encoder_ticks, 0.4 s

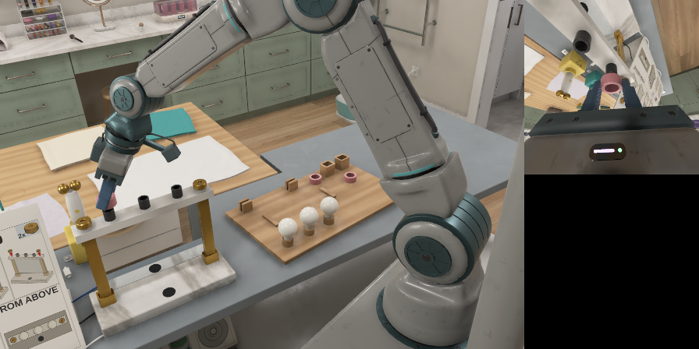R joints -8 25 18 100 3 32 155, 598 255 275, 32 31 -90, -71 70 -1, 35. Torso joints 601. Camera -158 560 759, 62 -59 -51, -71 -70 -5
1954,2337,2248,3182,2086,2407,3808,35,601

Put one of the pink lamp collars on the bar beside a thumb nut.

1960,2340,2253,3184,2093,2403,3801,25,601
